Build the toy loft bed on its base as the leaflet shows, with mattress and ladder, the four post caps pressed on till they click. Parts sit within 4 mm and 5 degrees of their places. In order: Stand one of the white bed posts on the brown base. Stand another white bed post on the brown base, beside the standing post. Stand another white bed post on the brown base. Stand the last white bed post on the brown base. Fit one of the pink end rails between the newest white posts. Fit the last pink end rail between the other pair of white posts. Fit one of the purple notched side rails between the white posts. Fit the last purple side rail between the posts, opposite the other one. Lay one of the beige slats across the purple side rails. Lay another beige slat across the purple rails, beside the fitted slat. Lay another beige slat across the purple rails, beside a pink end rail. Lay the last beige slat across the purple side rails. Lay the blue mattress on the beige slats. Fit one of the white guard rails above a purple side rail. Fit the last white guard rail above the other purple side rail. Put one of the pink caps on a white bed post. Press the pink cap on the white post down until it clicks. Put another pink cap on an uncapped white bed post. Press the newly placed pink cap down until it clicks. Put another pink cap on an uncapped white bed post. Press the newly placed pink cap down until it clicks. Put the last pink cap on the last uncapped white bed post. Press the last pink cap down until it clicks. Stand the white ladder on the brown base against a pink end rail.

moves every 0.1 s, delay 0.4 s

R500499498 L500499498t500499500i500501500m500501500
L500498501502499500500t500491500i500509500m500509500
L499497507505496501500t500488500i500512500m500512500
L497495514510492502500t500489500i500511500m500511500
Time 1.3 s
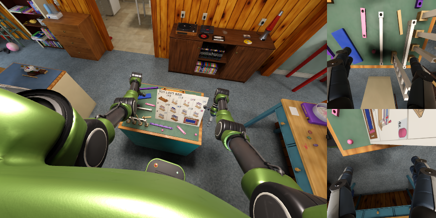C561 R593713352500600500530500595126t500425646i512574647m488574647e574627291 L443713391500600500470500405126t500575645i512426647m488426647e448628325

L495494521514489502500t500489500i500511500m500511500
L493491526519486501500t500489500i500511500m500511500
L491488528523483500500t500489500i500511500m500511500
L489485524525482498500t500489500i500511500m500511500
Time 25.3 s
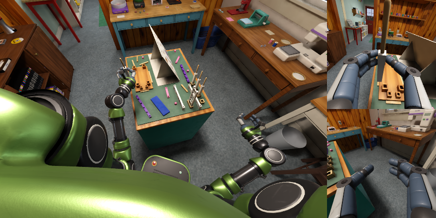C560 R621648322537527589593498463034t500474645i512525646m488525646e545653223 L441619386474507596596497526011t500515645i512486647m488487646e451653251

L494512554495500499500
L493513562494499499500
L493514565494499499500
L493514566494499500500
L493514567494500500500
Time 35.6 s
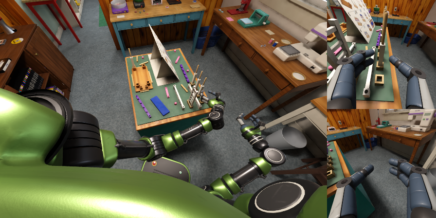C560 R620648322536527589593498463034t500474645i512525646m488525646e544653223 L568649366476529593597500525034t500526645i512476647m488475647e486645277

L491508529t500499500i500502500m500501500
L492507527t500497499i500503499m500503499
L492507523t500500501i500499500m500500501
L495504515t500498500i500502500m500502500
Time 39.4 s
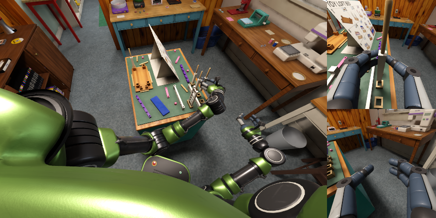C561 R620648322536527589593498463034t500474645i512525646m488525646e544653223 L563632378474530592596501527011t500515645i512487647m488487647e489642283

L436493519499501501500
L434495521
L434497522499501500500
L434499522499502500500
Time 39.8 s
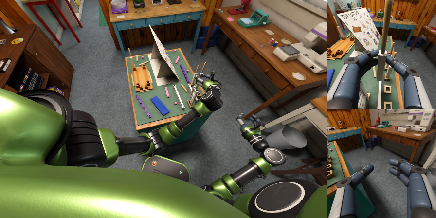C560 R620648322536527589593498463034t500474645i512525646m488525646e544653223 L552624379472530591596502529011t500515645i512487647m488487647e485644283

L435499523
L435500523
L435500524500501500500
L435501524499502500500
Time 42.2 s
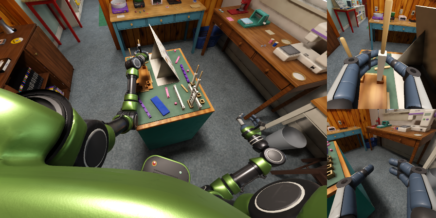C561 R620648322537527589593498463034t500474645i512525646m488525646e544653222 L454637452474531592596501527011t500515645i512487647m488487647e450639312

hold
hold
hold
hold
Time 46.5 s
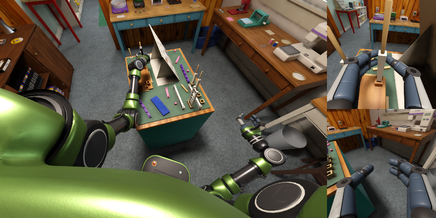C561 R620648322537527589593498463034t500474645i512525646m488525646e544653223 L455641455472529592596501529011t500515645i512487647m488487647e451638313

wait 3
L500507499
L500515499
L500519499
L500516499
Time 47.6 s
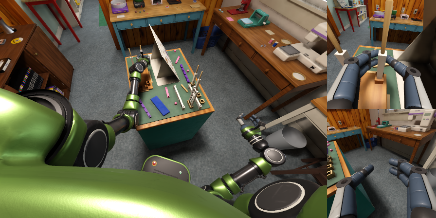C561 R620648322537527589593498463034t500474645i512525646m488525646e544653223 L455648455472530591596501529011t500515645i512487647m488487647e451638313

hold
Lt500495499i500504499m500504499
Lt500501500i500501500m500501500
Lt500501500i500498500m500498500
Lt500503500i500497500m500497500
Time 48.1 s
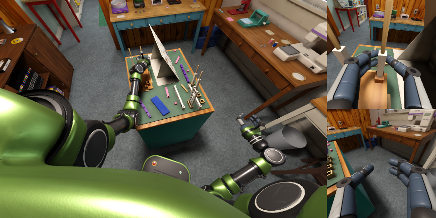C561 R620648322537527589593498463034t500474645i512525646m488525646e544653223 L455650455472530591596501529011t500515645i512487647m488487647e451639313

Lt500503500i500496500m500496500
Lt500505500i500494500m500495500
Lt500503500
hold
hold
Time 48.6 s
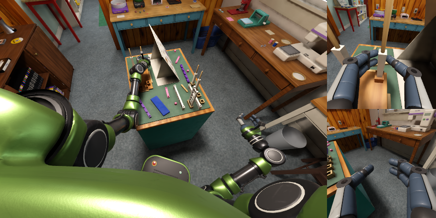C561 R620648322537527589593498463034t500474645i512525646m488525646e544653223 L455650455472530591596501529017t500518646i512484647m488484647e451639313

hold
hold
hold
L503495489
L507491478t500504500i500497500m500496500
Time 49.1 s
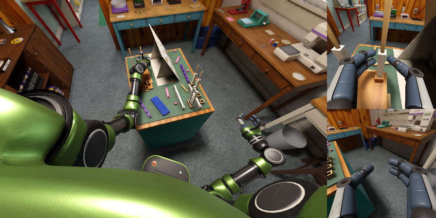C561 R620648322537527589593498463034t500474645i512525646m488525646e544653223 L455650455472530591596501529025t500521646i512479647m488480647e451639313

L512490466498500499500t500505500i500496500m500495500
L518491458496500498500
L524498452491500497500
L530505449486499495500
L533511447482499493500
L533514447480499492500
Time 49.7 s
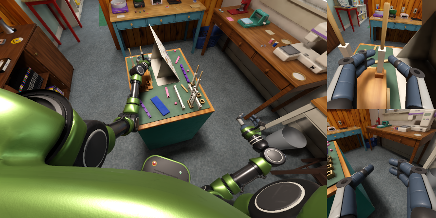C561 R620648322537527589593498463034t500474645i512525646m488525646e544653222 L456649451473530591596501529028t500523646i512478647m488478647e451642308

L532516447478500489500
L531518447477501486500
L529519447476503482500
L527519447475504479500
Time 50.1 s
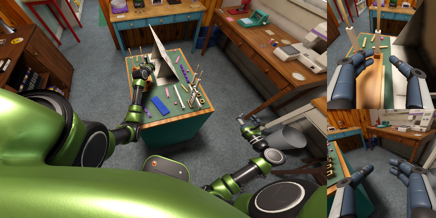C561 R620648322537527589593498463034t500474645i512525646m488525646e544653223 L466650433474544586596500529034t500526646i512475647m488475647e453647297

L526519447473505477500
L527517448471505478500
L530513454470506483500
L534506463469507489500
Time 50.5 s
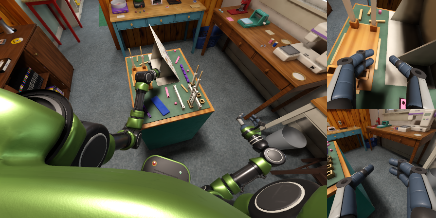C561 R620648322537527589593498463034t500474645i512525646m488525646e544653223 L477656415484568572596493529034t500526646i512475647m488475647e454649290

L536497475470509498500
L536492485472510505500
L533490493476510509500
L529493496480509510500
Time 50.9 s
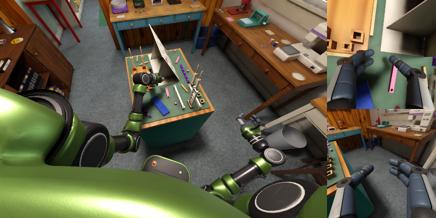C561 R621648322537527589593498463034t500474645i512525646m488525646e544653223 L487663397506588547594479528034t500526646i512475647m488475647e454650287

L522500497485507508500
L515506498489505505500
L507507498
L503504499497501501500
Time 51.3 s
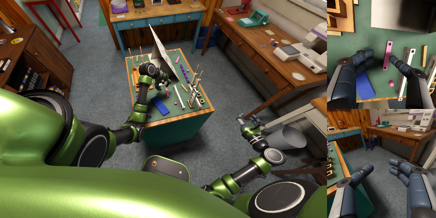C561 R620648322537527589593498463034t500474645i512525646m488525646e544653223 L499662390507598516596489524034t500526646i512475647m488475647e459645301

hold
hold
hold
hold
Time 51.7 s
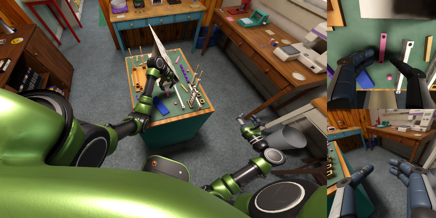C561 R620648322537527589593498463034t500474645i512525646m488525646e544653223 L505663389500600500598500518034t500526646i512475647m488475647e463640309

hold
hold
hold
L499499500
hold
L499500500
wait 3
L500507498t500495500i500504500m500504500
L500516497t500496499i500504499m500503499
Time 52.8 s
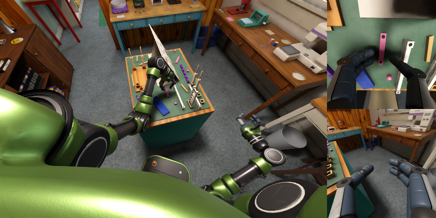C561 R620648322537527589593498463034t500474645i512525646m488525646e544653223 L505664389500600500598500518034t500526646i512475647m488475647e464639309

L500523497t500497500m500504500
L500525497501499500500t500497499i500503499m500503499
L500524498t500494499i500505499m500505499
L500521498t500498500i500501500m500502500
L500513499t500501501i500499501m500499501
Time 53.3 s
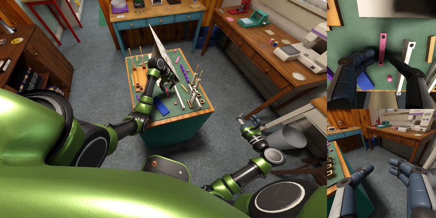C561 R620648322537527589593498463034t500474645i512525646m488525646e544653223 L505666389500600500598500518029t500523645i512478647m488477647e464640309

hold
Lm500499500
Lt500502500i500499500m500499500
hold
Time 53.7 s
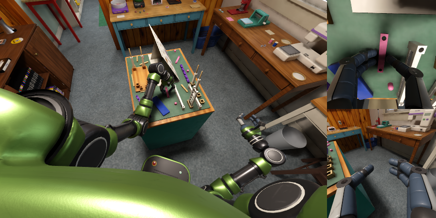C561 R620648322537527589593498463034t500474645i512525646m488525646e544653223 L505674388500600500598500519020t500519645i512482646m488481646e463642306

Lm500499500
Lt500496500i500505500m500504500
L499501499
Lm500505500
Lt500496500i500505500m500505500
Lt500496500i500505500m500505500
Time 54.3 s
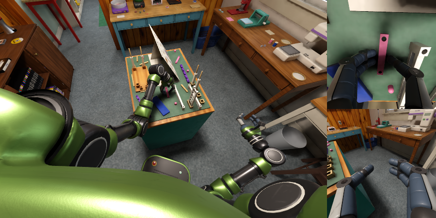C561 R620648322537527589593498463034t500474645i512525646m488525646e544653223 L505676389500600500598500519024t500521645i512480646m488480646e463642305

Lt500496500i500505500m500505500
Lt500498499i500501499m500501499
Lt500495497i500504498m500503498
Lt500491496i500506497m500506497
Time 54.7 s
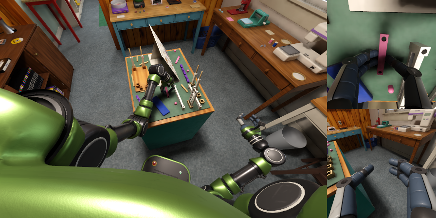C561 R620648322537527589593498463034t500474645i512525646m488525646e544653223 L505676389500600501598500519014t500517645i512485647m488485647e463642305

Li500507498
L500496499
L500488499499501499500
L500480499
L499476499i500507497
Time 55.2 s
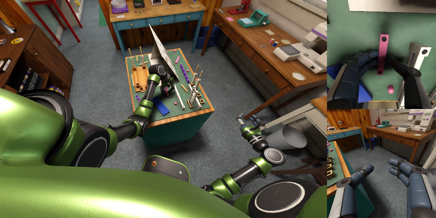C561 R620648322537527589593498463034t500474645i512525646m488525646e544653223 L505676389500600501598500519012t500515645i512487646m488486646e463642305

L499480499
L499487500
hold
hold
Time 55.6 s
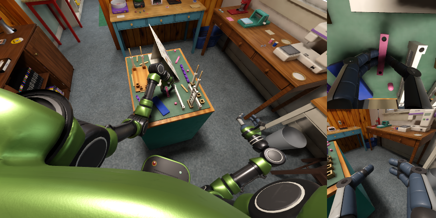C561 R620648322537527589593498463034t500474645i512525646m488525646e544653223 L505673388501600500598499518012t500515644i512487647m488486646e463641306

hold
hold
hold
hold
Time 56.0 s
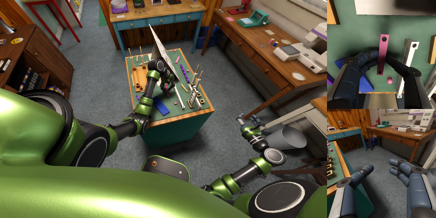C561 R620648322537527589593498463034t500474645i512525646m488525646e544653223 L505668388501600500598499518012t500515644i512487646m488486646e463641308

R492499507499497500500 L496491498502502500500
R482499517497494501500 L491482497506504499500
R470499529496489501500 L484475494511508498500
R461498538495486501500 L478474491516511497500
R456498544495483501500 L470474487521514498500
R453497546496482502500 L464474485526517499500
R452497547497481502500 L459471484531521500500
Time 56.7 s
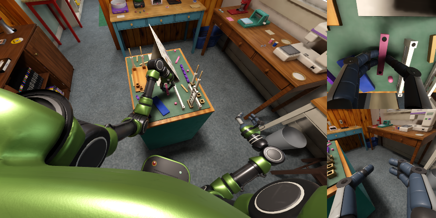C561 R618648324534528590594498465034t500474645i512525646m488525646e545653223 L504666388501600502599499516012t500515644i512487646m488486646e463641307

R451498547498481502500 L457468485535524502500
R451498548499481501500 L459461490537526504500
R451498548501481501500 L463455496538527507500
R452498548502481501500 L469448504539527510500
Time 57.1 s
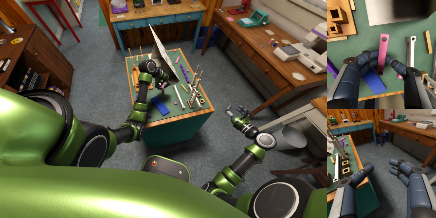C561 R604648338518533593598498482034t500474645i512525646m488525646e552654226 L495657385506597524600494500012t500515644i512487646m488486646e458646298

R453499548503481502500 L475444510539526513500
R455500548504483502500 L480442514538524515500
R459501547504485502500 L484440517537522517500
R468503541503489501500 L487440519536519519500
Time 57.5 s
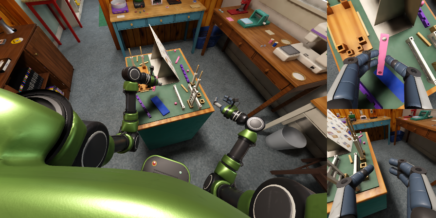C561 R590648353500535594600499501034t500474645i512525646m488525646e559654236 L483646383514582555597501474012t500515644i512487646m488486646e451651286

R478503532 L489439520536516520500
R488503519501497500500 L492439520537514523500
L493439521538511525500
L494438520538508527500
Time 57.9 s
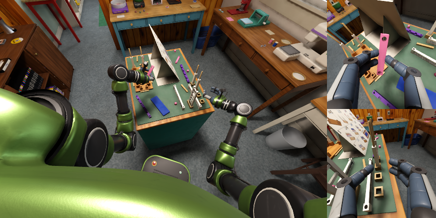C561 R572648371477531592597500524034t500474645i512525646m488525646e564651249 L474624388526550583581536453012t500515644i512487646m488486646e448650288

L495439520538505529500
L496441519538502530500
L497445518536499530500
L499451515532497528500
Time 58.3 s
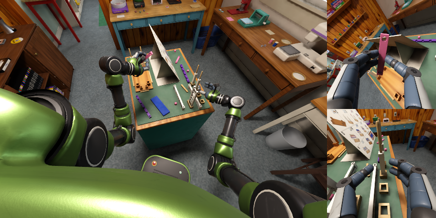C561 R566649380472530591596500529034t500474645i512525646m488525646e566649256 L471603395533519593559573464012t500515644i512487646m488486646e447647296

L500457513529495525500
L500465510524494521500
L500472508519494517500
L500479505514495513500
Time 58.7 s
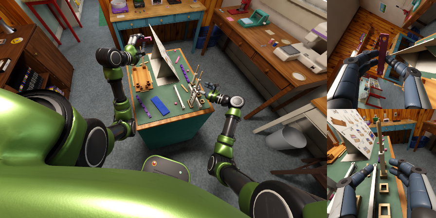C561 R566649380472530591596500529034t500474645i512525646m488525646e566649256 L470583402535490593528596500012t500515644i512487646m488486646e447644304

L500485503510496509500
L500491501
L500495500503499502500
hold
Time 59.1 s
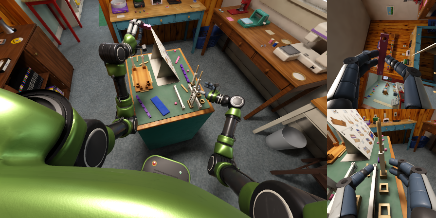C561 R566649380472530591596500529034t500474645i512525646m488525646e566649256 L470571406535473590504596527012t500515644i512487646m488486646e449642307

hold
hold
hold
hold
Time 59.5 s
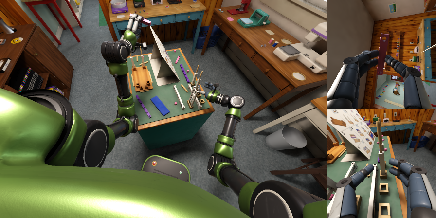C561 R566649380472530591596500529034t500474645i512525646m488525646e566649256 L470566408535467588493592538012t500515644i512487646m488486646e450642308

L500499498
R500498498
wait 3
R497502509501501500500t500503500i500496500m500496500
R494505519501502500500t500504500
R492508526500503500500t500502500i500499500m500499500
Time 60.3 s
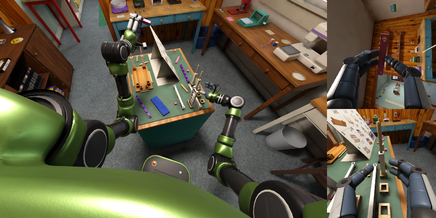C561 R566649380472530591596500529034t500474645i512525646m488525646e566649256 L470565408535467588493592538012t500515644i512487646m488486646e450642308

R492508527t500503499i500498499m500498499
R492507525t500502500i500499500m500499500
R494506522t500503500i500497500m500497500
R495504514t500505499i500495499m500495499
R498501507t500499500i500501500m500501500
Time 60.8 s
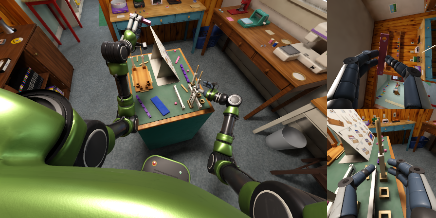C561 R564650385473529592596500528028t500477645i512522646m488522646e566648259 L470565408535467588493592538012t500515644i512487646m488486646e450642308

Rt500498501i500501501m500501501
Rt500502501i500498501m500498501
Ri500496500m500496500
Rt500505500i500495500m500495500
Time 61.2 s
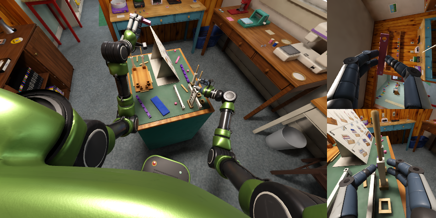C561 R562653393474529592596500527022t500480645i512519646m488519646e566646264 L470566408535467588493592538012t500515644i512487646m488486646e450642308

Rt500505500i500495500m500495500
Rt500505500i500495500m500495500
Rt500499500i500495500m500498500
Rt500503499i500497499m500497499
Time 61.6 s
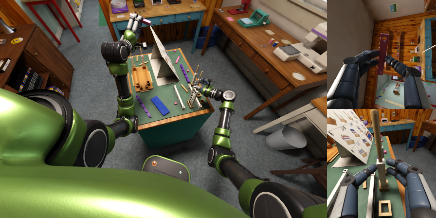C561 R562653393474529592596500527019t500481645i512518647m488518647e566646265 L470565408535467588493592538012t500515644i512487646m488486646e450642308

Rt500508497i500495498m500495498
R500498499t500512495i500494497m500493497
R500491499t500510496
R500482499t500510496i500492497m500492497
